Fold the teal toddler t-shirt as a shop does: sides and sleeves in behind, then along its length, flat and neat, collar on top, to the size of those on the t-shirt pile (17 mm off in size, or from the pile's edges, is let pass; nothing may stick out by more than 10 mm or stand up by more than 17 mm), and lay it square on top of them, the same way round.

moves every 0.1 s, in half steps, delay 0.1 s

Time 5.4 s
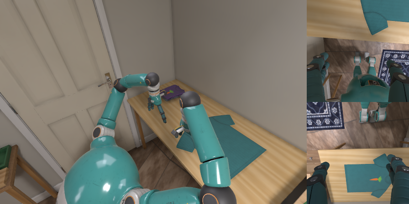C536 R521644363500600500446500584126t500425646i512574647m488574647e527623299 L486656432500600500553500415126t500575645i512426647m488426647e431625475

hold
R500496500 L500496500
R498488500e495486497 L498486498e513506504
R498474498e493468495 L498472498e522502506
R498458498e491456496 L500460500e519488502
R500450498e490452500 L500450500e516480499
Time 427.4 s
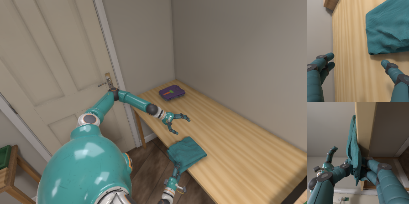C536 R512724387546492588507600505000t500486644i512504645m488503644e509696272 L522693439577564494437574478106t500562645i512439647m488439647e414644479

L463494507505488485500
L464496503507488484500
L465498501507488484500
L467500496507490482500
L468502494509492482500
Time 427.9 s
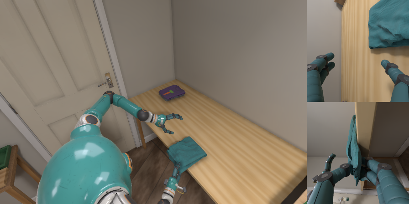C536 R512724387546492588507600505000t500486644i512504645m488503644e509696272 L512692440585552507451584477106t500562645i512439647m488439647e404650480

L470506492511492482500
L469506490511494482500e478538492
L467508488511494482500e478538492
L467510486512494479500e477546488
L468512484512494479500
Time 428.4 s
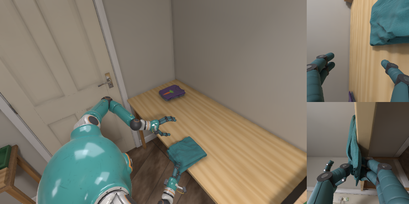C536 R512724387546492588507600505000t500486644i512504645m488503644e509697272 L503693438592535517468593483106t500562645i512439647m488439647e396660479

L470510483512494479500
L470512481511494482500
L468516480511494482500
L467520478511496482500
L469526476509498482500e475546474
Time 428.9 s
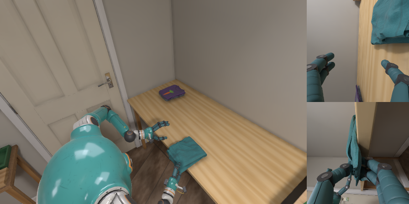C536 R512724387546492588507600505000t500486644i512504645m488503644e509697272 L494697432596514526488599493106t500562645i512439647m488439647e388677472

L469530476509498482500e478544472
L470532473509496482500
L472534473509496484500
L475534474509498484500
L477532478509498484500
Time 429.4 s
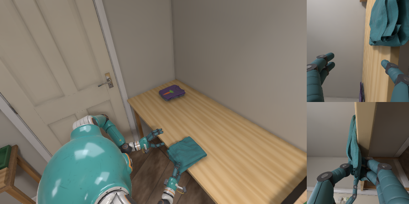C536 R512724387546492588507600505000t500486644i512504645m488503644e509696272 L487705426596498529502600501106t500562645i512439647m488439647e383688465

L484530481508498486500
L488530480506498487500
L492528479506498489500
L495526476504500491500e510524478
L497526476505500493500
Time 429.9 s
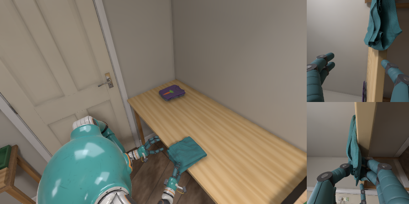C536 R512724387546492588507600505000t500486644i512504645m488503644e509696272 L483712420594484530514599507106t500562645i512439647m488439647e381697457

L501524475505500493500
L503524475503498493500
L503524475503498493500
L505522475503500495500
L506520476503500495500
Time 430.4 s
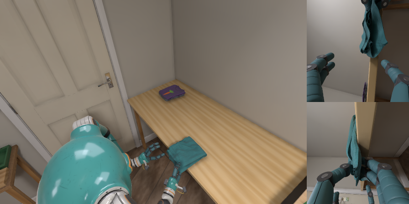C536 R512724387546492588507600505000t500486644i512504645m488503644e509696272 L483719413593476530521597511106t500562645i512439647m488439647e384704449

L508518478503500495500
L508518478501500496500
L508516480501500496500
L509516482503500495500
L507512484
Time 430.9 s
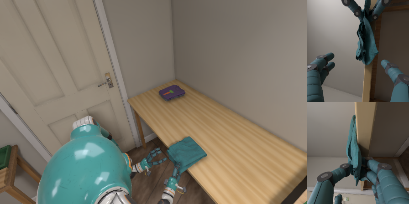C536 R512724387546492588507600505000t500486644i512504645m488503644e509696272 L485723407591472529525596514106t500562645i512439647m488439647e388709443

L506510489502500498500
L505506493
hold
hold
hold
L504502501
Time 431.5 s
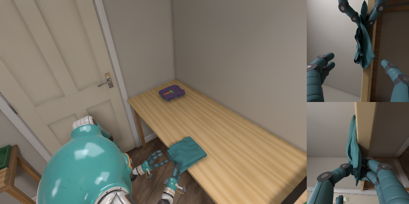C536 R512724387546492588507600505000t500486644i512504645m488503644e509696272 L487725404591470529527595515106t500562645i512439647m488439647e390711440

L511502502
L515500505
L518500507
L520500506
L522500508
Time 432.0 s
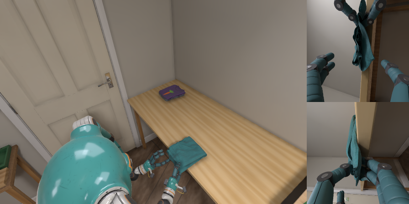C536 R512724387546492588507600505000t500486644i512504645m488503644e509696272 L490726406591470529527595515106t500562645i512439647m488439647e392711440

L522500508e521498502
L522500508
L520500506
L518500507
L515498505
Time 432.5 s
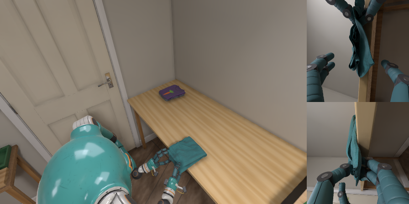C536 R512724387546492588507600505000t500486644i512504645m488503644e509696272 L496726408591470529527595515106t500562645i512439647m488439647e396711440

L513498504
hold
hold
hold
L500500500t500492500i500507500m500508500
L500500502498500500500t500488500i500511500m500512500
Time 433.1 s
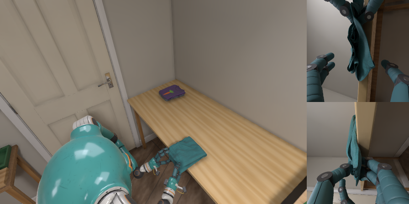C536 R512724387546492588507600505000t500486644i512504645m488503644e509696272 L498725408591470529527595515104t500561645i512440647m488440647e398711440

L502498502498500502500i500511500
Lt500493500i500511500m500511500
L502498502499498504500t500496500i500511500m500512500
L502498502497498505500t500496500i500511500m500512500
L502498500497500505500t500494500i500511500m500512500
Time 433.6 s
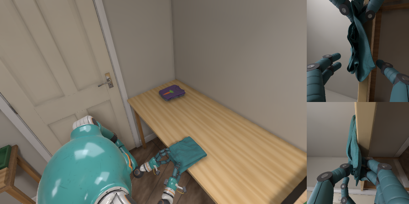C536 R512724387546492588507600505000t500486644i512504645m488503644e509696272 L499725409591473530524596513077t500550645i512455647m488456647e397710440

L502498502t500492500i500512500m500512500
L502496502499500504500t500491500i500512500m500512500
L502496502497500505500t500491500i500512500m500510500
L502498502497500505500t500488500i500506500m500505500
L502498502499500504500t500488500i500505500m500504500
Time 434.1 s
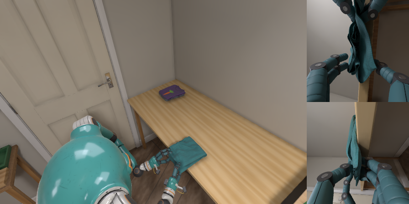C536 R512724387546492588507600505000t500486644i512504645m488503644e509696272 L499724409592477531521597511049t500539645i512472647m488472647e397710441

L502496502497500505500t500495500i500502500m500501500
L502496502497500505500t500495499i500508499m500508499
L502496502499500504500t500494498i500509498m500509498
L504496501499500504500t500493498i500509498m500509498
L504496501497500505500t500493499i500507499m500507499
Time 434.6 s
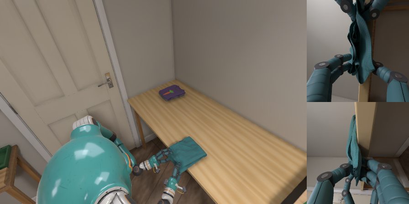C536 R512724387546492588507600505000t500486644i512504645m488503644e509696272 L500724409593482531516598509032t500529645i512480646m488480646e396710442

Lt500492499i500505499m500506499
L502494502498500502500t500491498i500505499m500505499
L502494502498500502500t500490498i500504499m500505499
Lt500493499i500502500m500502500
L502494502500500500500t500495499i500499501m500499501
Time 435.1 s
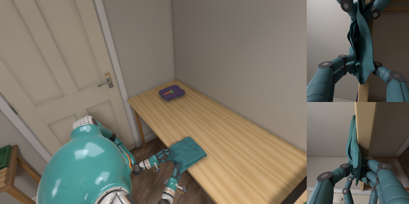C536 R512724387546492588507600505000t500486644i512504645m488503644e509696272 L500724409594487531512599506024t500528645i512488644m488487644e395709443

L502494502498500502500i500498501
Lt500496500i500497501m500498501
Lt500496500m500498501
Lt500497500i500498501m500498501
Li500498501
Lm500498500
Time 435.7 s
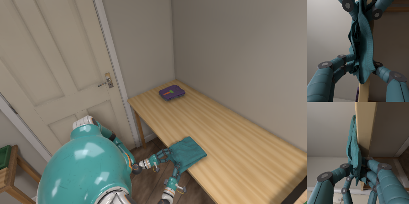C536 R512724387546492588507600505000t500486644i512504645m488503644e509696272 L500723409594489531510599505028t500530646i512484646m488485646e395709443

Lt500495499i500501500m500500499
Lt500487497i500507498m500507498
L502496502t500477493i500514495m500514495
Lt500476492i500514494m500514495
L502492500t500475491i500511495m500512495
L500488498t500474490i500507497m500509496
hold
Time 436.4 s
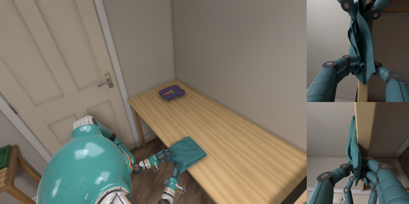C536 R512724387546492588507600505000t500486644i512504645m488503644e509696272 L500724410594489531510599505014t500528645i512498641m488494643e394709443

Lt500472489i500503499m500508496
Lt500471489i500503499m500509496
Lt500470488i500503499
Lm500509496
Lt500469488i500502499
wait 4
L498494498t500471489i500499501m500506498
L497498496t500482495i500487505m500494502
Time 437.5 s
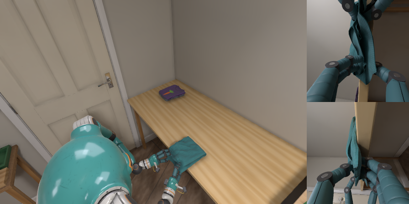C536 R512724387546492588507600505000t500486644i512504645m488503644e509696272 L500723409594489532509599505012t500529646i512503639m488497642e394709443

L495500497t500496499i500474507m500480504
L493502495t500501500i500472506m500476504
Li500479504m500477503
L495506497t500498499i500489501m500488501
L496506499m500496500
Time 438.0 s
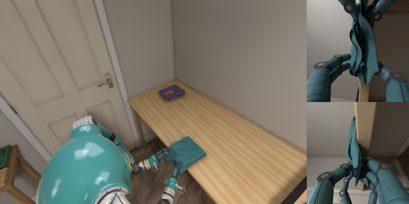C536 R512724387546492588507600505000t500486644i512504645m488503644e509696272 L499723409594487531511599506040t500531646i512475647m488473647e394709443

L498504500i500498500
L498500500m500501500
L500496500e505496507
L500496500
L500494500
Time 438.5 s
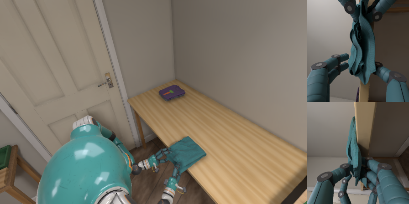C536 R512724387546492588507600505000t500486644i512504645m488503644e509696272 L499723409594488531511599506040t500529645i512472647m488472647e394709443

L500492500
L500492500
L500494502499500504500
L500496502496500509500
L502496500492500514500
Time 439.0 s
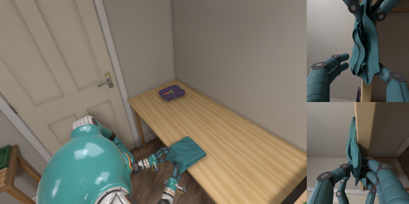C536 R512724387546492588507600505000t500486644i512504645m488503644e509696272 L499721409594491531508600505040t500529645i512472647m488472647e394708444

L502496500491500516500
L502494502489500518500
L503494504490500520500
L503494504492500520500
L502496502491500518500
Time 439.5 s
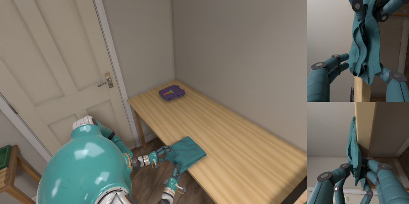C536 R512724387546492588507600505000t500486644i512504645m488503644e509696272 L499721409595509531492600495040t500529645i512472647m488472647e393707446

L504496501492500514500e512494510
L502496502494500509500
L500498500497500507500
hold
hold
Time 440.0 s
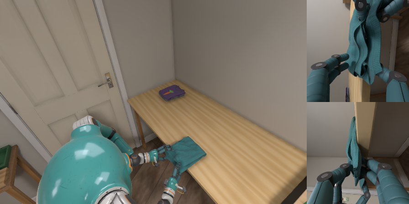C536 R512724387546492588507600505000t500486644i512504645m488503644e509697272 L500720409593521530481598490040t500529645i512472647m488472647e395706448

Lt500496500i500504500m500504500
L502502500i500505500m500505500
Lt500496500i500505500m500505500
L500502500t500496500i500505500m500505500
Lt500496500i500505500m500505500
L500504500t500496500i500505500m500505500
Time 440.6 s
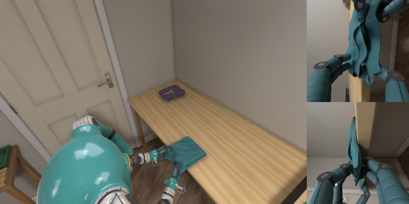C536 R512724387546492588507600505000t500486644i512504645m488503644e509697272 L500720409593521530482598490030t500525645i512477647m488477647e395706447

Lt500496500i500505500m500505500
L500504500t500496500i500505500m500505500
Lt500496500i500505500m500505500
L500502500t500496500i500505500m500505500
L500502500t500496500i500505500m500505500
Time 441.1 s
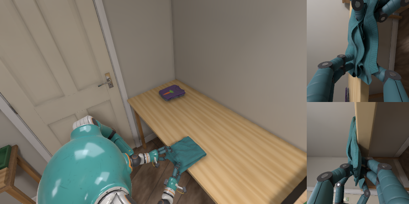C536 R512724387546492588507600505000t500486644i512504645m488503644e509697272 L500721409593521530482598490017t500519645i512485647m488484647e395706447

Lt500496500i500505500m500505500
L498502500t500496500i500505500m500505500
L498502498t500496500i500506500m500506500
Lt500495500i500506499m500506499
L498500498t500495500i500506499m500507499
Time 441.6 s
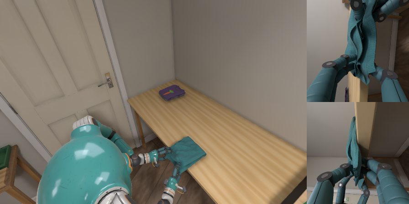C536 R512724387546492588507600505000t500486644i512504645m488503644e509697272 L500722409593521530482598490007t500514646i512491647m488489647e395706447

Lt500494500i500507499m500508499
Lt500499499
Li500508499m500504498
Lt500486494i500511495m500513494
Lt500475489i500517491m500519491
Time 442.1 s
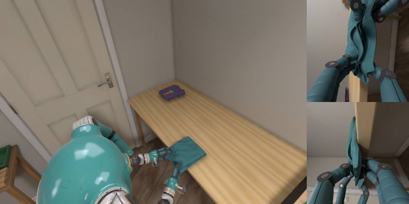C536 R512724387546492588507600505000t500487644i512504645m488503644e509697272 L499722409593521530482598490005t500515647i512494648m488491649e395707447

Lt500468483i500522487m500525487
hold
hold
R500494500498500502500 L500496500t500472484
R498488500497500505500 L500490500
